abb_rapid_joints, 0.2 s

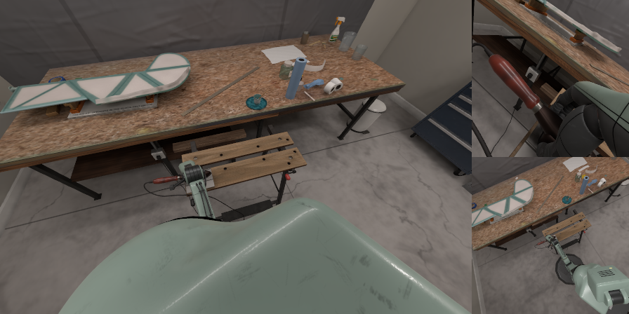R joints 24 0 110 8 -72 -4, 551 -149 787, 4 8 -100, 95 -31 1, 45, tips 19 29 149, 27 89 150, 5 97 148, -16 95 146. Torso joints 628. Base. Head -45 56. Camera 79 -50 1597, 39 -40 -83, -71 -70 0
MoveAbsJ [23.5,-0.4,109.6,7.6,-72.0,-3.6], vmax, fine, tool0;
g_MoveTo 44.7;
Set_thumb [19.5,29.2,148.6];
Set_index [27.5,88.7,149.6];
Set_middle [4.8,97.3,147.9];
Set_ring [-16.2,95.3,145.7];
Set_torso [628.4];
Set_base [0.0,0.0,0.0];
Set_head [-45.2,56.0];

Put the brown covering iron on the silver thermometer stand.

MoveAbsJ [23.6,-0.3,108.8,7.8,-72.0,-3.7], vmax, fine, tool0;
g_MoveTo 47.2;
Set_thumb [19.5,29.0,148.1];
Set_index [27.5,92.2,149.6];
Set_middle [4.8,102.3,149.6];
Set_ring [-16.2,98.9,145.7];
Set_base [-0.1,0.0,0.0];
